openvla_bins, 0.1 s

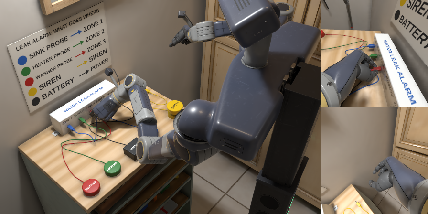R 54 -276 1568, -65 41 64, 29 -64 71, 12, tips 15 27 124, 15 66 125, 6 44 74, -10 40 66, -22 39 60. L -271 20 1526, -46 22 86, 60 -63 49, 0, tips 12 -40 122, 15 -61 127, 7 -45 62, -10 -43 56, -22 -42 51. Base. Camera 1072, -2 -74 -67

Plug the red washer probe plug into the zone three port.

128 128 128 128 128 128 33 128 128 128 128 128 128 128 128 128 128 128 128 128 128 128 128 128 128 128 128 128 0 128 128 128 128 128 128 128 128 128 128 128 128 128 128 128 128 128 128
